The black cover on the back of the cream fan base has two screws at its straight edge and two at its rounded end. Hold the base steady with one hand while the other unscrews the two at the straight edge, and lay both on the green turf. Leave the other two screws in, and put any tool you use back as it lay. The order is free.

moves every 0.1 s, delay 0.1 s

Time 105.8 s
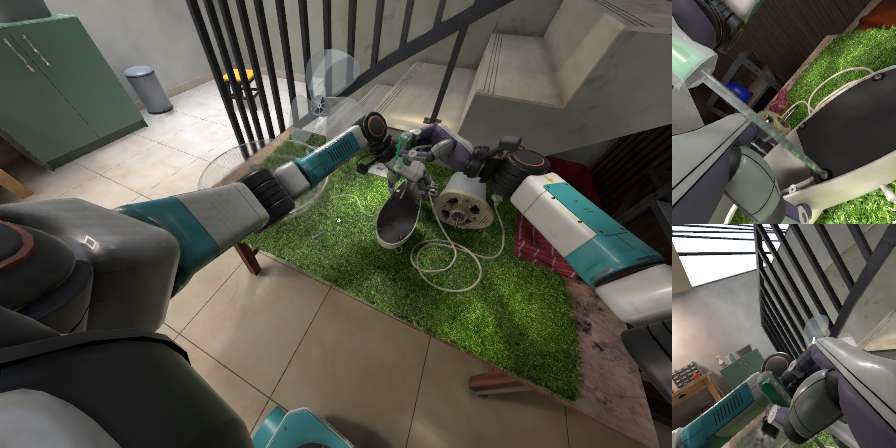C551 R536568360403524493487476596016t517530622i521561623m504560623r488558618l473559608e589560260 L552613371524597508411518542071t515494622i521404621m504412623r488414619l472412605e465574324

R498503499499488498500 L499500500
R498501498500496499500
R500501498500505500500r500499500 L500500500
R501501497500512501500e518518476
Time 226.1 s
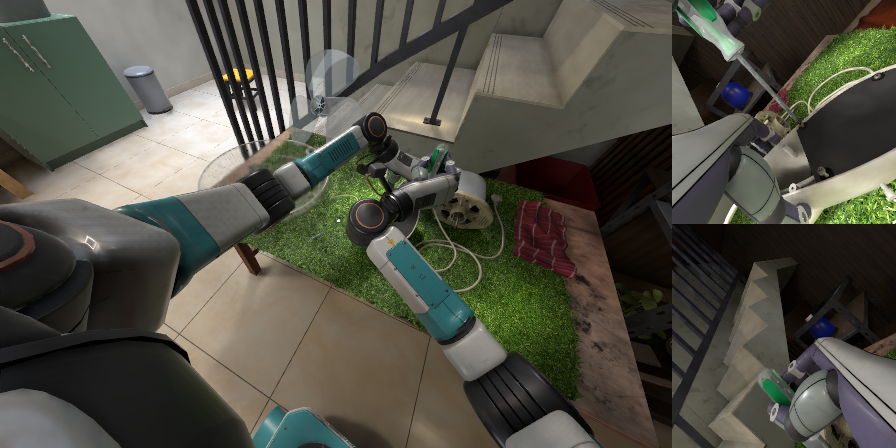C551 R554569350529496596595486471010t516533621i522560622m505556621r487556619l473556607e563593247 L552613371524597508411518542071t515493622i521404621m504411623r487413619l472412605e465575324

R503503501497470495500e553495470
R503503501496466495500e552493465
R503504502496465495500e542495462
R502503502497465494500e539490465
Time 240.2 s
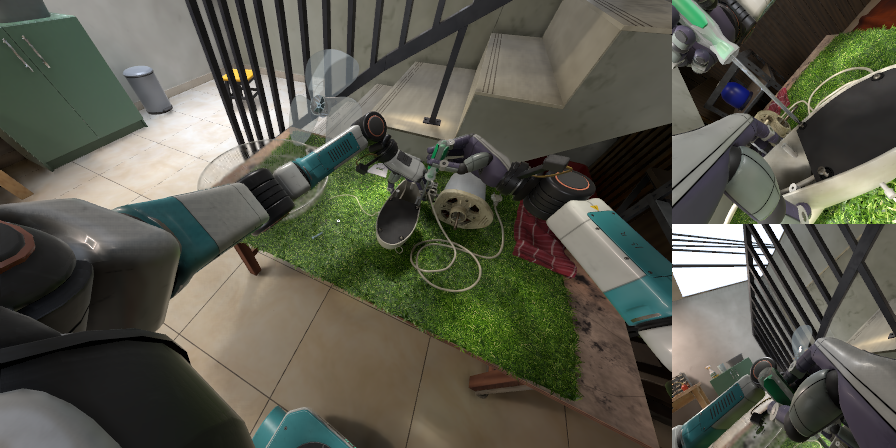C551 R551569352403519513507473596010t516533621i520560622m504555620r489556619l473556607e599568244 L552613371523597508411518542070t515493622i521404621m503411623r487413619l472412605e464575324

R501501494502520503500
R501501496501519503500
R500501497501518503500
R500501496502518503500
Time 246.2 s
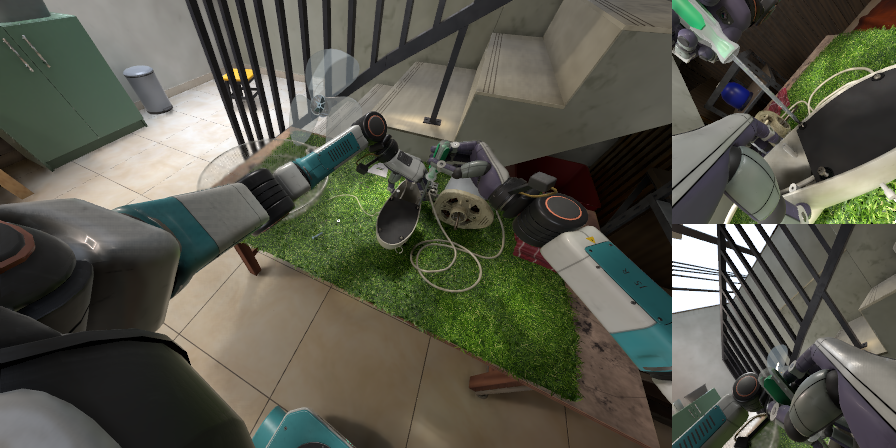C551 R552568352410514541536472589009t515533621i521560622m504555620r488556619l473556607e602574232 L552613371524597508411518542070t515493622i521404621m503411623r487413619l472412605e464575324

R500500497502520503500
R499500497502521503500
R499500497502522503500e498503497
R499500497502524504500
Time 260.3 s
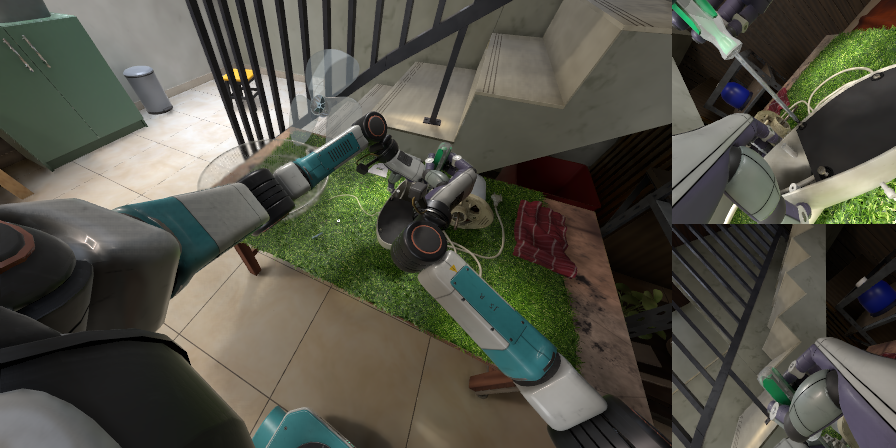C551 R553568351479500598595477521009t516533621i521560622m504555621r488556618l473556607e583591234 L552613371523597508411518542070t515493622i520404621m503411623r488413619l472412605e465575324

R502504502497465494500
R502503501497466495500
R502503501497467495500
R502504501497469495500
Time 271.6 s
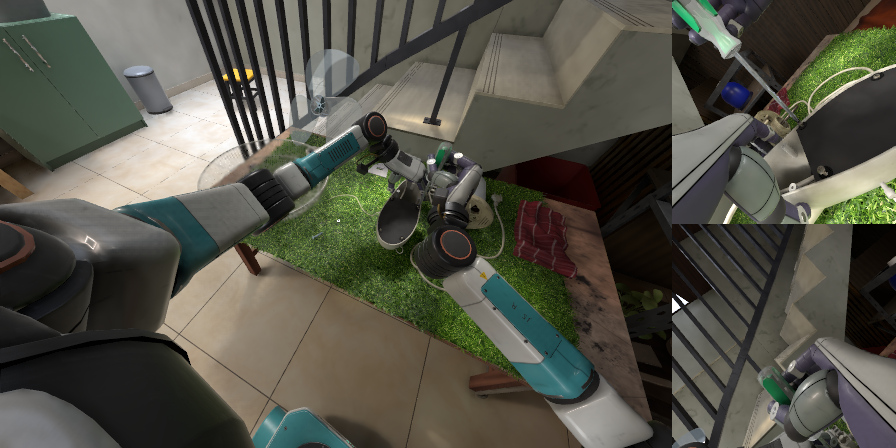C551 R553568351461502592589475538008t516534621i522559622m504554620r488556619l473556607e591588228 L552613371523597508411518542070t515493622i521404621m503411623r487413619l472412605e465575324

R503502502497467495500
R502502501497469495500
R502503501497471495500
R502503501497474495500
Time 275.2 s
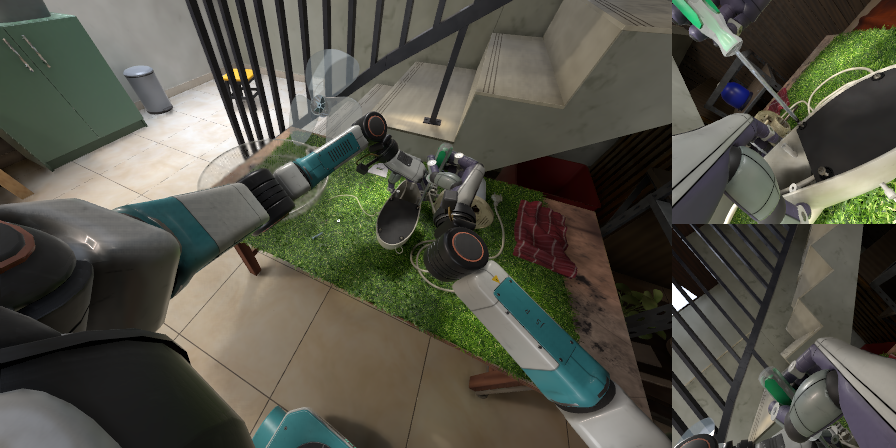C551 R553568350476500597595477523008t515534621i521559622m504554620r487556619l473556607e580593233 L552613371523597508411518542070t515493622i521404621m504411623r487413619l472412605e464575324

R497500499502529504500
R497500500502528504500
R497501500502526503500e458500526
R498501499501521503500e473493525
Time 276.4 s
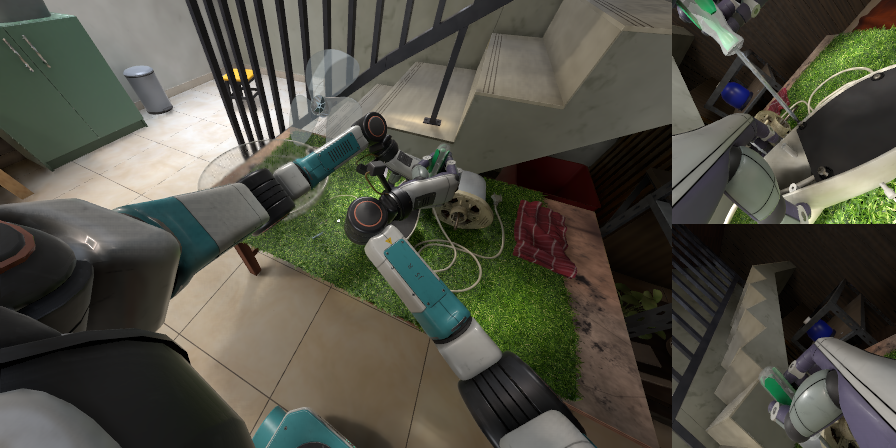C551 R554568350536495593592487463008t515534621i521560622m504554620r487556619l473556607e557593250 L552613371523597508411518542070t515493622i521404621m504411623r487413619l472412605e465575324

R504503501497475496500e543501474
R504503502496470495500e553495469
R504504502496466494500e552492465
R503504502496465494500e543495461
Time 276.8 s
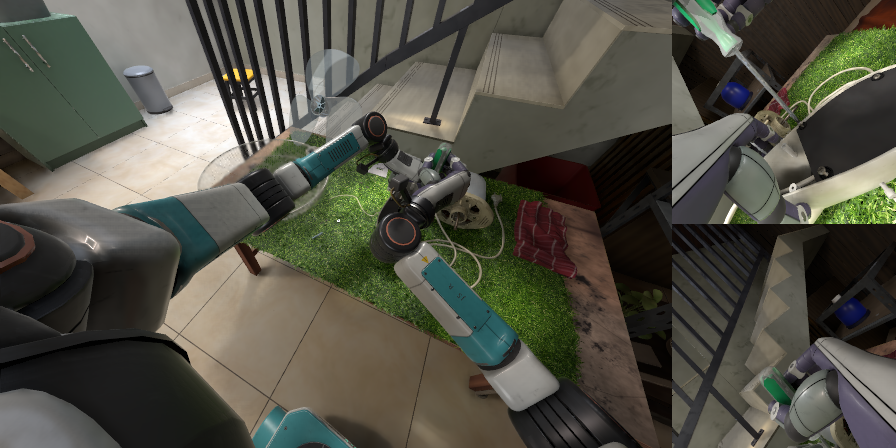C551 R554568351498498600598480502008t516534621i521560622m504554620r487556618l473556607e579592238 L552613371523597508411518542070t515493622i521404621m503411623r487413619l472412605e465575324

R503504501496465495500e534496463
R502504501497465495500e534488471
R502503501497465494500
R502503502497467494500
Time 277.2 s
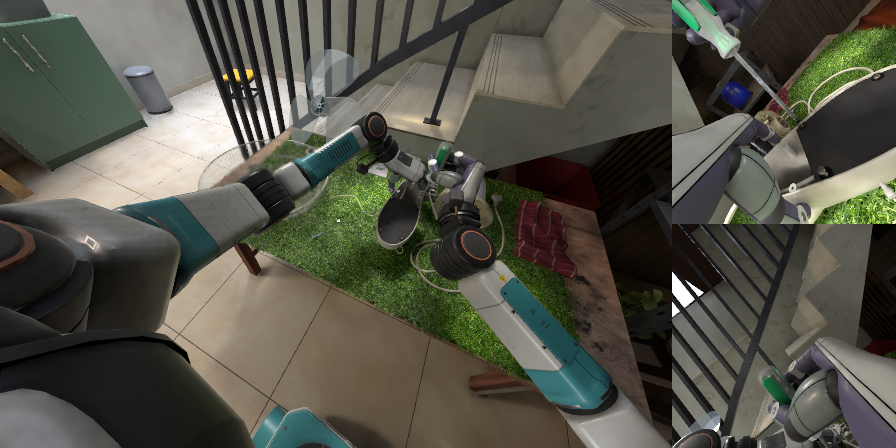C551 R553568352455503589586474544008t516534621i521560622m504554620r487555618l473556607e590589228 L552613371523597508411518542070t515493622i521404621m503411623r487413619l472412605e465575324

R502503501497469495500
R501504501497471496500i500485495 Lt502486499
R502504501497474496500
R501504501497476496500
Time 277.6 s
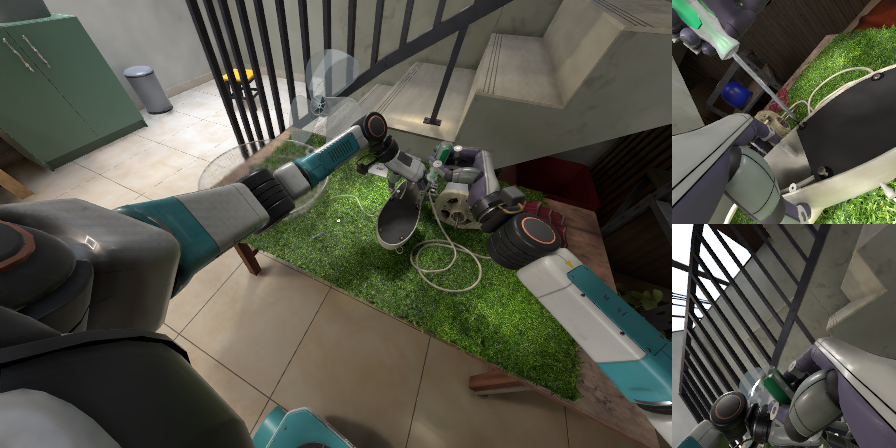C551 R552568352421510561556472577008t516534621i521560622m504554620r487555618l473556607e601578227 L552613371523597508411518542070t515493622i521404621m503411623r487413619l472412605e465575324

R501504501497477496500i498487496e502487517
R500504501498477496500e497489521
R500504501498476496500e494487527
R500505501498475495500
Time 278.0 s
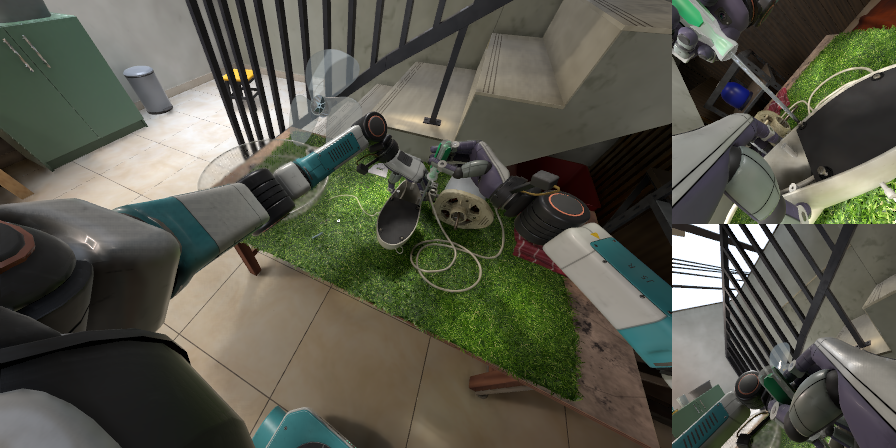C551 R552568351406516531526472593008t516534621i521560622m504554620r487555618l473556607e603571235 L552613371523597508411518542070t515493622i521404621m503411623r487413619l472412605e465575324

R500505502498473495500
R499505502497472495500
R499505501497476495500t498527487i499485495
R500504499498481496500
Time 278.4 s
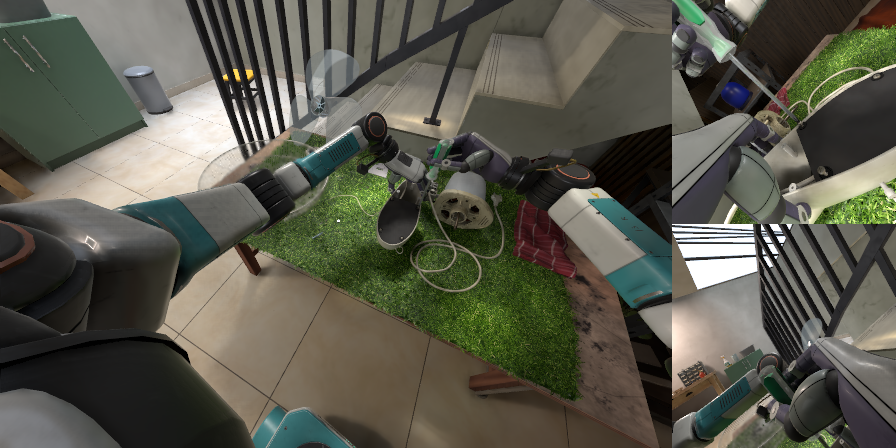C551 R551568351403522493487474596008t516534621i521560622m504554620r487555618l473556607e596562252 L552613371523597509411518542070t515493622i521404621m503411623r487413619l472412605e465575324

R500502498499488498500
R500500498500496499500
R501500497501505500500
R502501497501513502500
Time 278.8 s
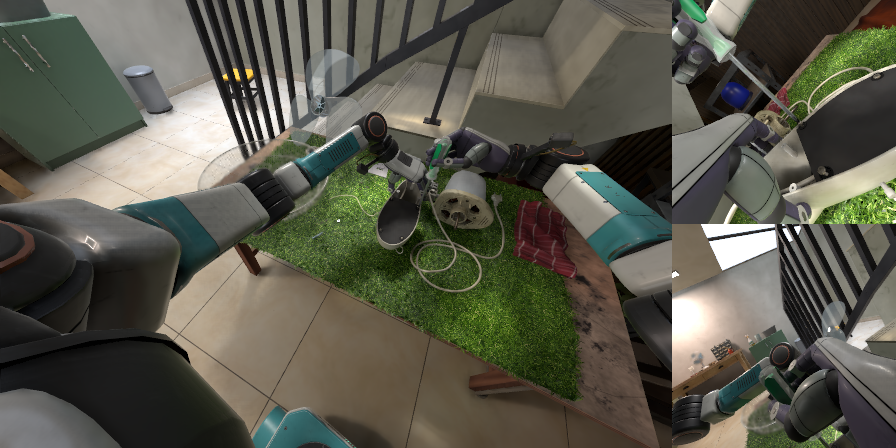C551 R551568351406525477471477593007t516534621i521559622m504554620r487555618l473556607e592557259 L552613371523597508411518542070t515493622i521404621m503411623r487413619l472412605e465575324

R502501496502518503500
R502501496502522503500
R501501496502523504500
R501501495502522504500
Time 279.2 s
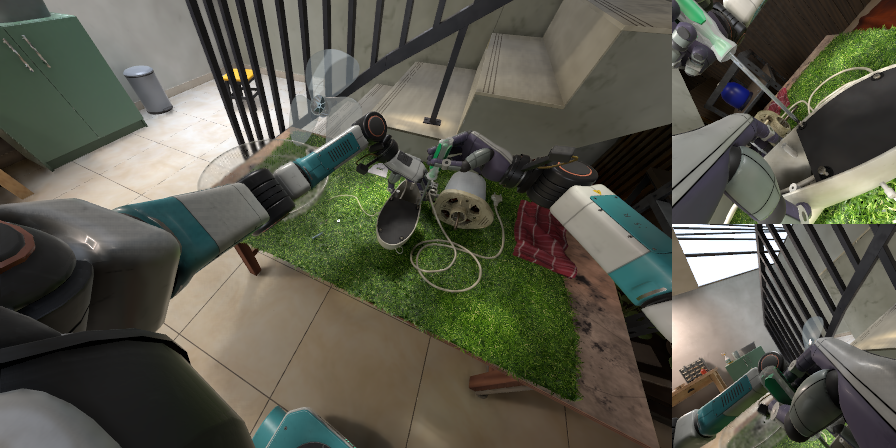C551 R551568351402522501495474597007t515534621i521559622m504554620r487555618l473556607e599563247 L552613371523597508411518542070t515493622i521404621m503411623r487413619l472412605e465575324

R501500495502520503500
R501500496502519503500
R500501497502519503500
R500500496502518503500
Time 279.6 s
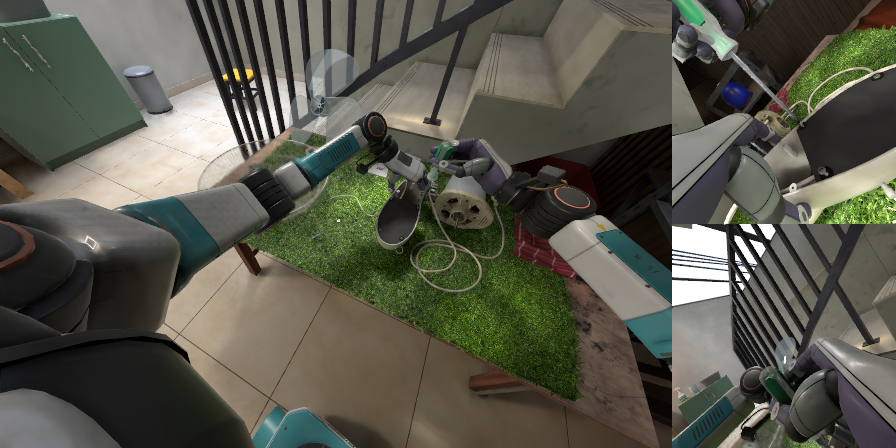C551 R552568351406517531526473593007t515534621i521559622m504554620r487556618l473556607e604570234 L552613371523597508411518542070t515493622i521404621m504411623r487413619l472412605e465575324

R500500496502518503500
R500500496502519503500
R499500497502521503500
R499500497502523503500e489517494
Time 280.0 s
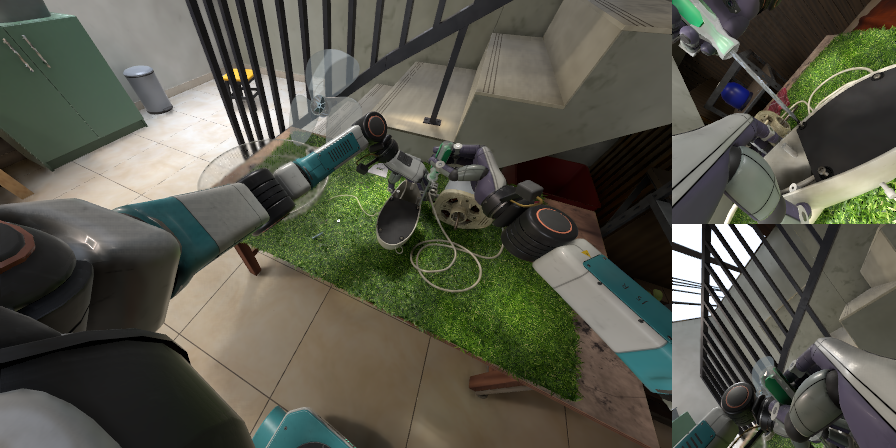C551 R552568351420511560555472579007t515534621i521559622m504554620r487556618l473556607e602577227 L552613371523597508411518542070t515493622i521404621m504411623r487413619l472412605e465575324

R498500497502524503500
R499500497502526504500e477525502
R499500497503527504500
R498500498503528504500e462529511
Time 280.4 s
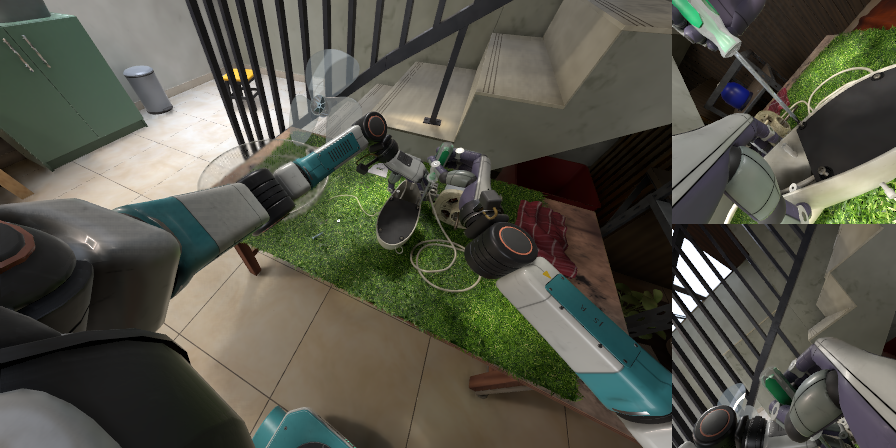C551 R553568351447505585581474552007t515534621i521558622m504554620r487556619l473556607e592587227 L552613371523597508411518542070t515493622i521404621m504411623r487413619l472412605e464575324

R498500498502529504500
R497500498502529504500e452523519
R497500498503529504500
R498500499503529504500e449511525
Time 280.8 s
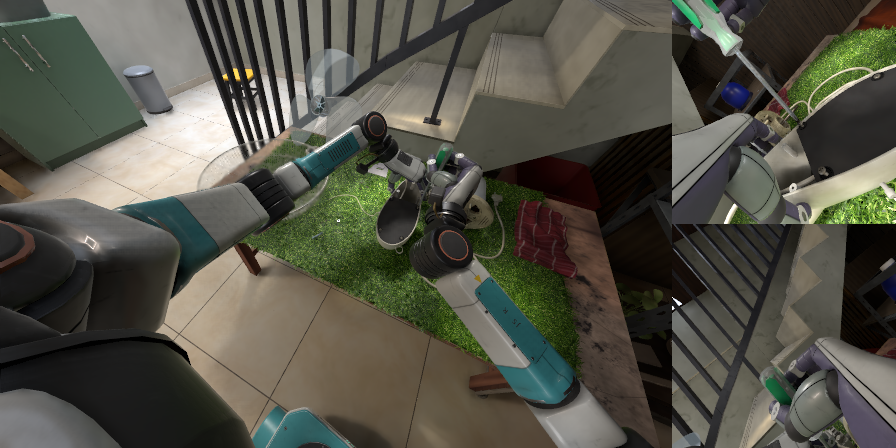C551 R553568350487500599597479513007t515534621i521558622m504554620r487556619l473556607e572597234 L552613371523597508411518542070t515493622i521404621m504411623r487413619l472412605e464575324

R498500500502528504500
R497501500501525504500e463496529
R497501499501521503500e478490528
R499501499501516502500e488488523
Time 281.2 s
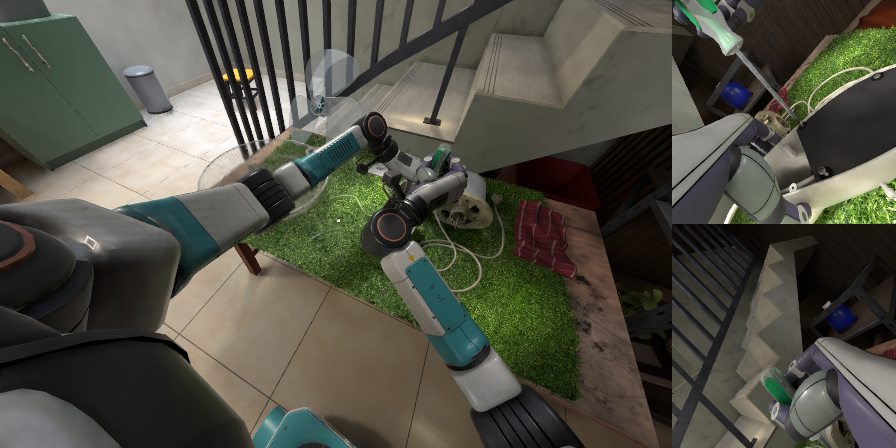C551 R554568350522497597596485478007t515534621i521558622m504554620r487556619l473556607e558597243 L552613371524597508411518542070t515493622i521404621m504411623r487413619l472412605e465575324

R500501500501509501500
R500500500500503500500
hold
hold
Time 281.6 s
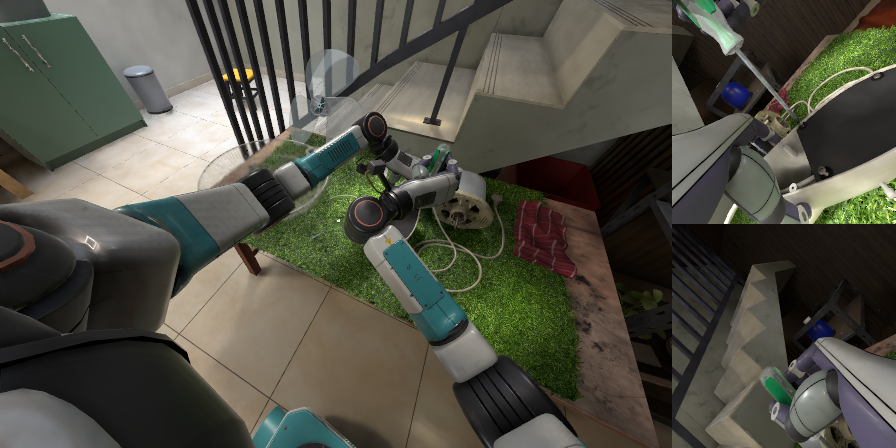C551 R554568350537496593592487463007t515534621i521559622m504554620r487556619l473556607e555594250 L552613371523597508411518542070t515493622i521404621m504411623r487413619l472412605e465575324

R501503501e504498501 Lt500486499
R501505501500499499500e509497501
R502505500499492498500e518500493
R503504500497483498500e530503482
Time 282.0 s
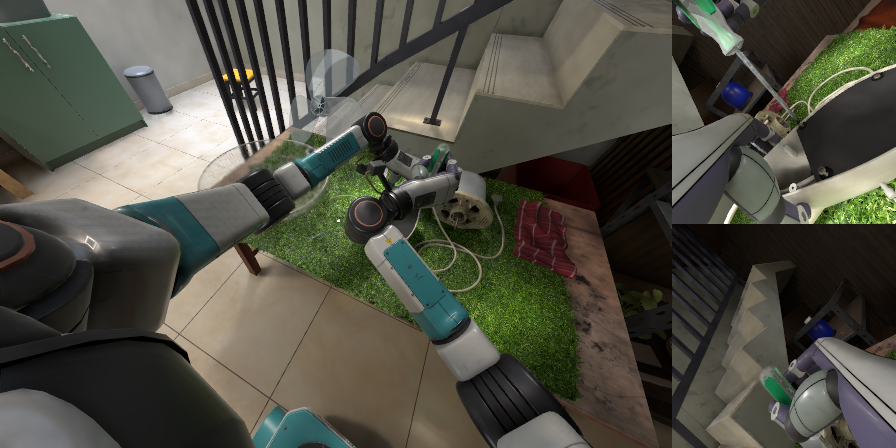C551 R554568350535495594593486465007t515534621i521558622m504554620r487556618l473556607e559594249 L552613371523597508411518542070t515493622i521404621m503411623r487413619l472412605e465575324

R504503501496475496500t500527487i500488496r501497499e543502474
R503503502497470495500e552496470
R504503502497467495500
R503503502496465494500e550488465
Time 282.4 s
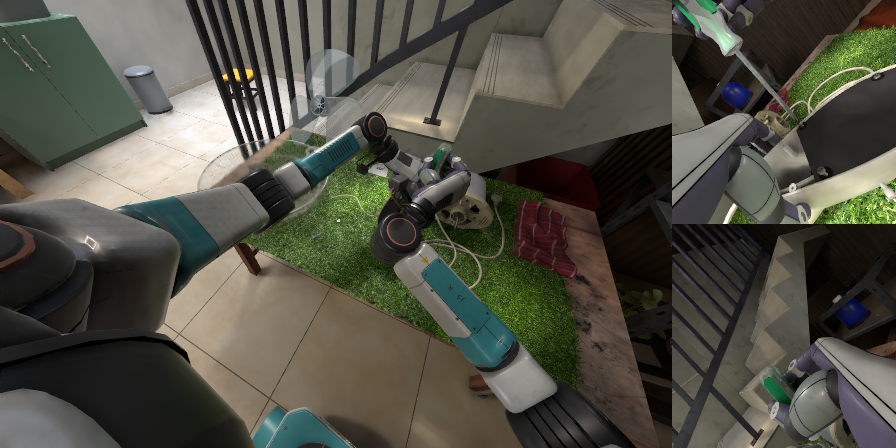C551 R554568351498498600598480502007t516534621i522558622m504554620r488555618l473556607e579592238 L552613371523597508411518542070t515493622i521404621m503411623r487413619l472412605e465575324

R502503501496465494500
R502503501497465495500
R502503502497466495500e541469483
R502502502497467495500
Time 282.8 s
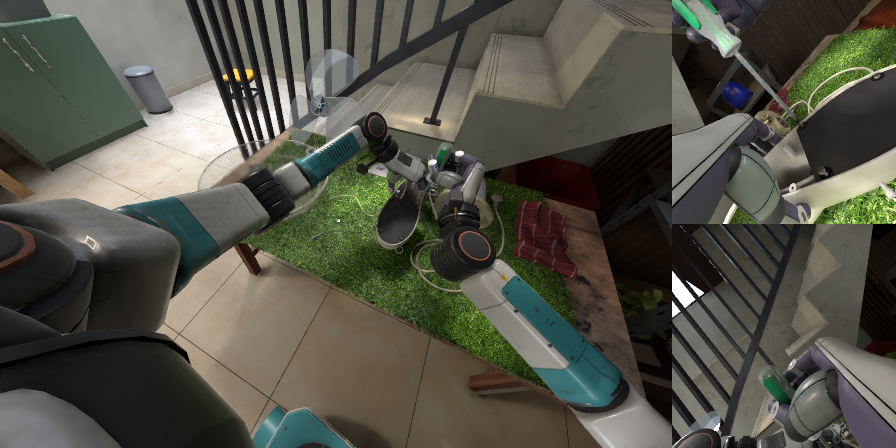C551 R553568351455503589586474544007t516535621i522558622m504554620r488555618l473556607e593586229 L552613371523597508411518542070t515493622i521404621m503411623r487413619l472412605e465575324

R502502502497469495500
R502503502497472495500
R502503502497474495500
R501503501497475495500
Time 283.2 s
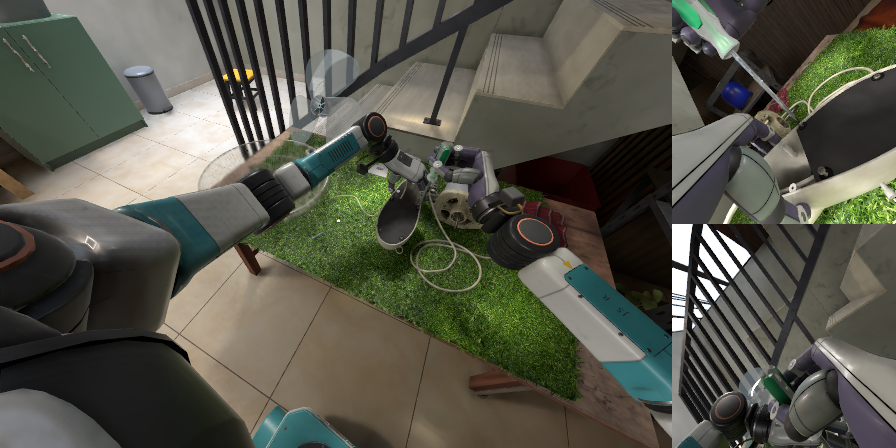C551 R552568352422510561557472577007t516535621i522558622m504554620r488555618l473556607e602576227 L552613371523597508411518542070t515493622i521404621m503411623r487413619l472412605e465575324

R500504501498476496500e495498516 Lt502487499i499505501
R500504502498477496500e492497521
R500504502497477496500
R500504502498475495500
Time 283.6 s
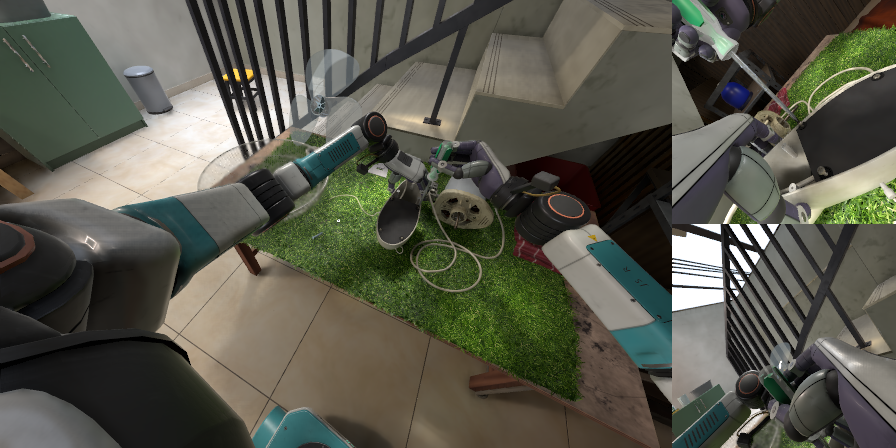C551 R552568351405517527521472594006t516535621i522558622m504554620r488555618l473556607e600572237 L552613371523597508411518542070t515493622i520404621m503411623r487413619l472412605e465575324

R499504502498473495500
R499505503497473495500
R499504502497475496500
R499504500498480496500
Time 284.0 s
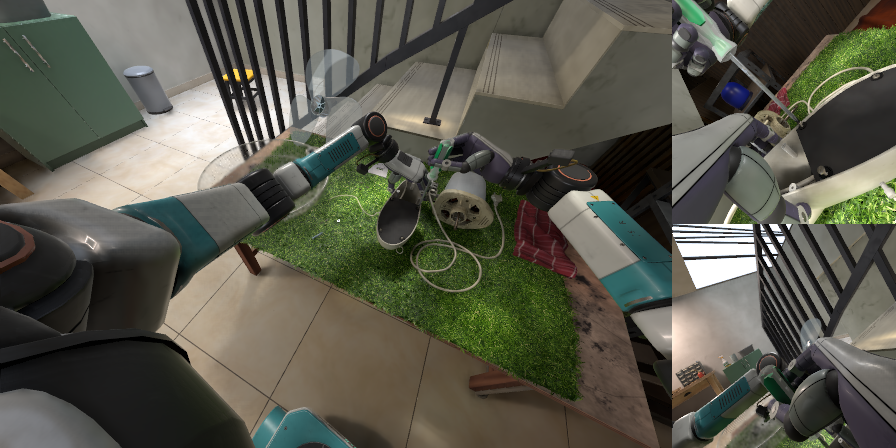C551 R551569351403522494488475596006t517535620i522558622m504554620r488555618l473556607e595565251 L552613371523597509411518542071t515493622i520404621m503411623r487413619l472412605e465575324

R499501499499488498500
R499500498500496499500
R500500498501505500500
R501500497501512501500
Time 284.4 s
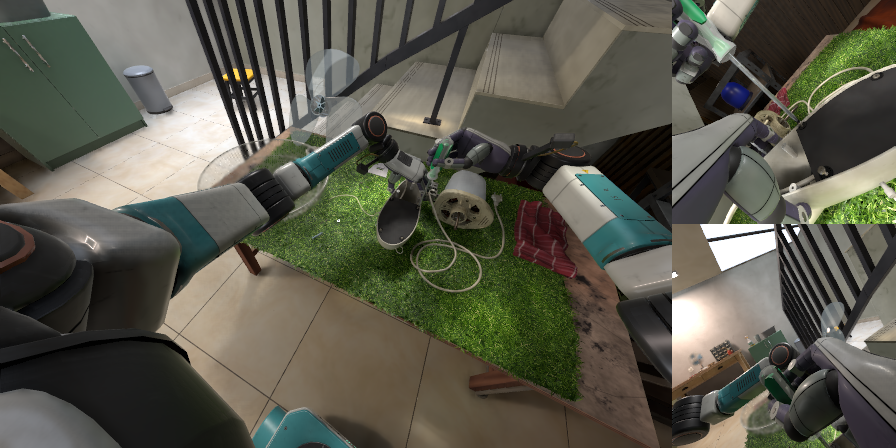C551 R551568351406525477472477593006t516535620i522558622m504554620r488555618l473556607e591559259 L552613371523597508411518542070t515493622i520404621m503411623r487413619l472412605e465575324

R502500497502518503500
R501500497502522503500
R501500497502523503500
R501500496502522504500
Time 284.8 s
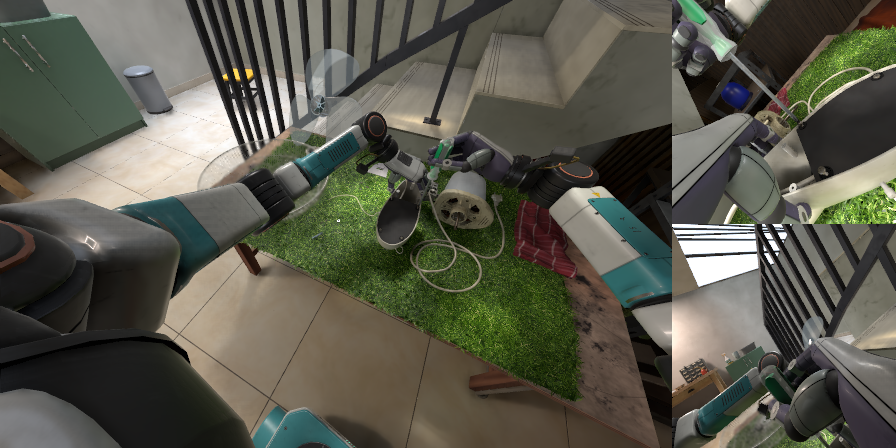C551 R551568351402522505499474597006t516535620i522558622m504554620r488555619l473556607e599568243 L552613371523597508411518542070t515493622i520404621m503411623r487413619l472412605e464575324

R500500496502521504500
R500500497502520503500
R500500498502518502500 Lt500486499i501505501m500507500
R500500498502518502500
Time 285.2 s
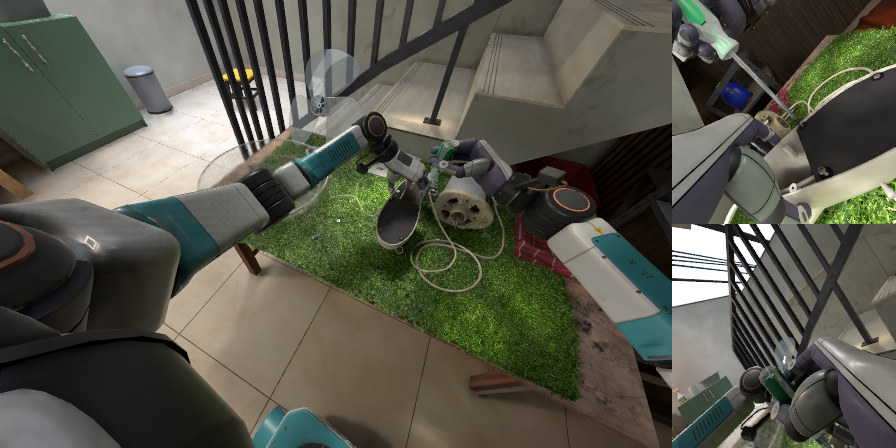C551 R552568351407517532526473592006t515535620i522558622m504554620r488555619l473556607e602573233 L552613371524597508411518542070t515493622i520404621m503411623r487413619l472412605e464575324

R500500498502519503500
R499499497502519503500
R500499497502521503500
R500499498502523503500e498504499
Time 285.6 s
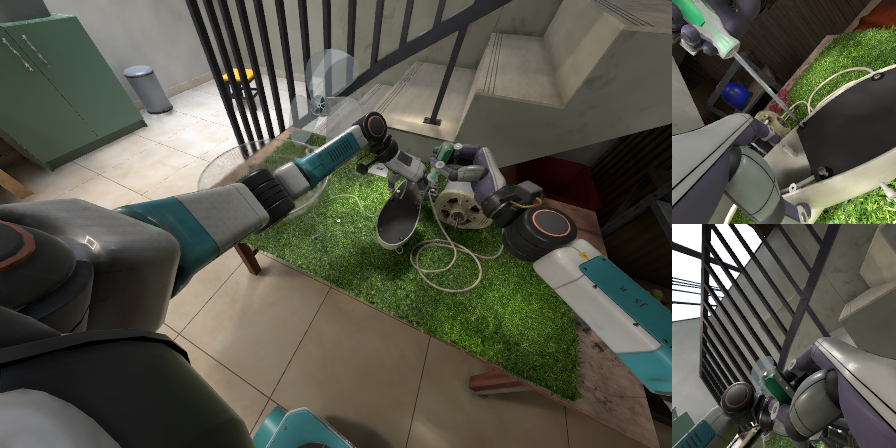C551 R552568351418512556552472581006t515535620i522558622m504554620r488555619l473556607e604574227 L552613371524597508411518542070t515493622i521404621m503411623r487413619l472412605e464575324

R499500498502524503500e491510503
R499500498503525504500e484517506
R499500497503527504500
R498501498502529504500e468526514
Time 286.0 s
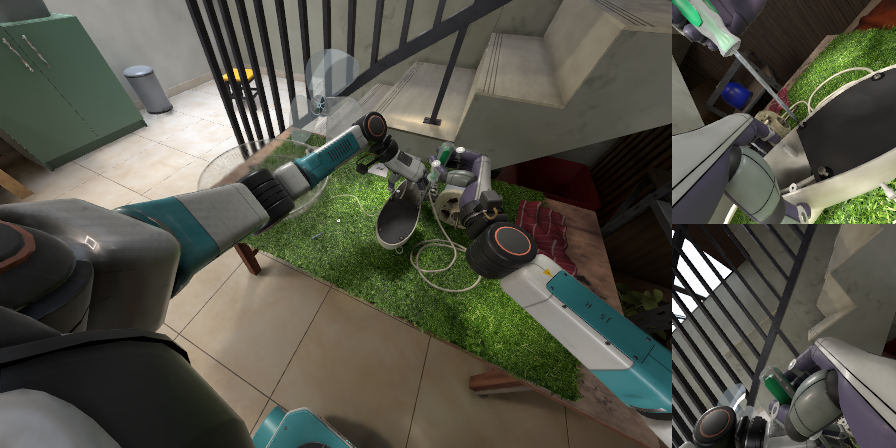C551 R553568351443506582578474557006t515535620i522558622m504554620r488555619l473556607e600578228 L552613371524597508411518542070t515493622i521404621m503411623r487413619l472412605e464575324

R498500498502529504500
R498500498503529504500
R498500499502530504500e452521525
R497500499502529504500
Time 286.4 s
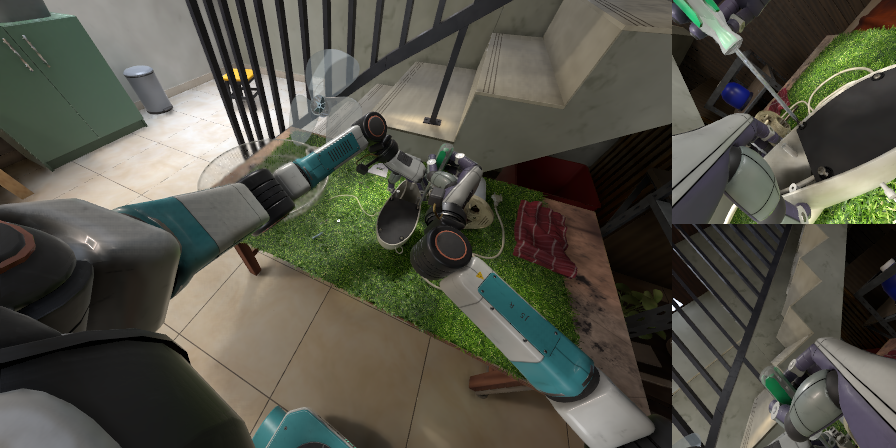C551 R553568350487499599597479513006t515535620i522558622m504554620r488555619l473556607e579592238 L552613371524597508411518542070t515493622i521404621m503411623r487413619l472412605e464575324

R497500500502528504500
R498500500502526504500e457502526
R498500500502521503500
R499500499501515502500e480493518
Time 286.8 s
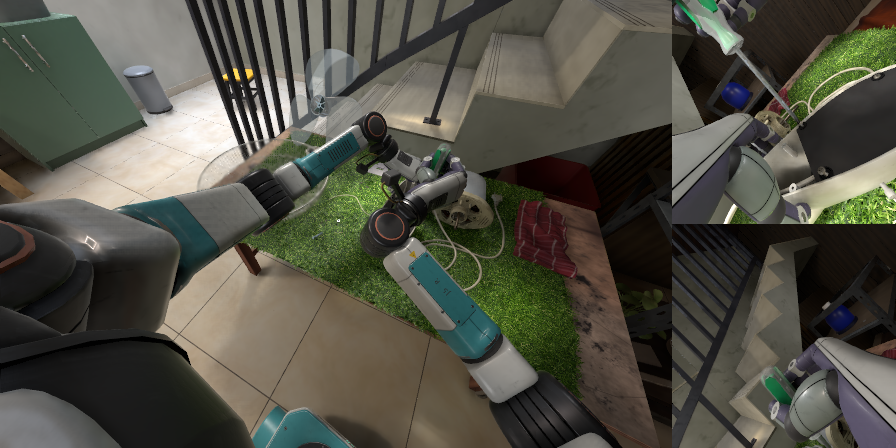C551 R554568350523497597596484477006t515535620i522558622m504554620r488555619l473556607e564594246 L552613371524597508411518542070t515493622i521404621m503411623r487413619l472412605e464575324

R499500499500509501500
R500500500
hold
hold
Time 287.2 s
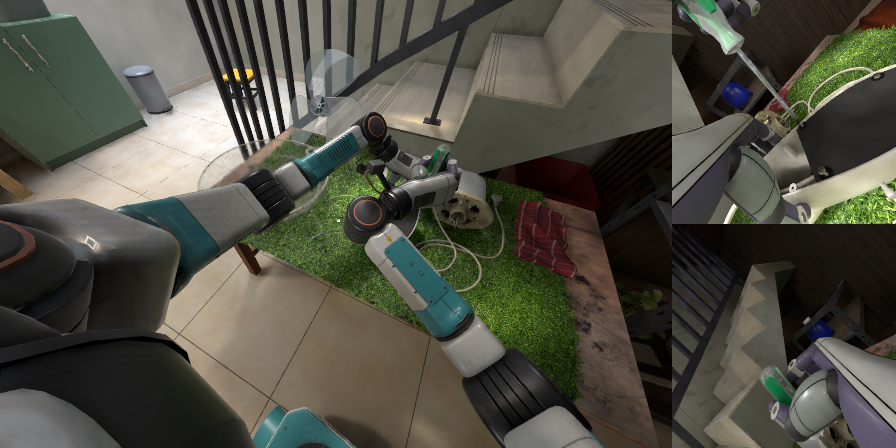C551 R554568350537497593592487463006t515535620i522558622m504554620r488555619l473556607e558592251 L552613371524597508411518542070t515493622i521404621m503411623r487413619l472412605e465575324

R500503500e505498501
R500505500500498499500e509498500
R502505500499491498500e519500492
R503504501497483498500e530502482
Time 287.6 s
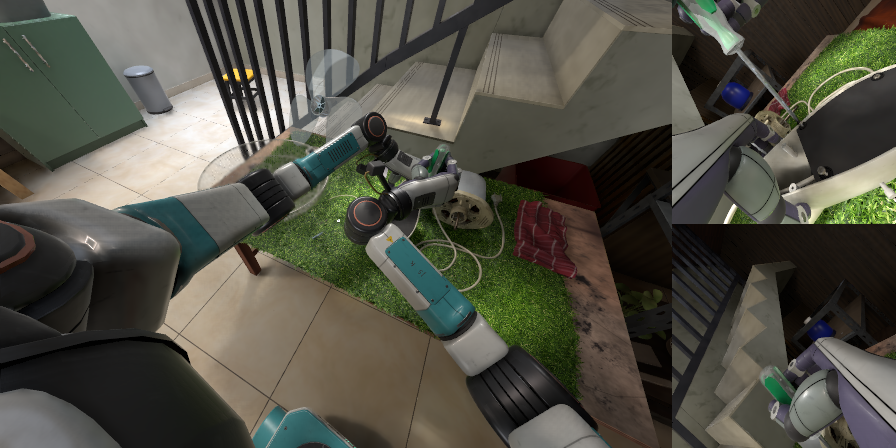C551 R554568350536496593592486464006t516535620i522558622m504554620r488555619l473556607e560591252 L552613371524597508411518542070t515493622i521404621m503411623r487413619l472412605e465575324

R504503501497476496500e543499475
R504503502497470495500e550495469
R504503502496466495500e547497462
R503504501496465495500t500525488i499489497m500493497r500497499e538499458
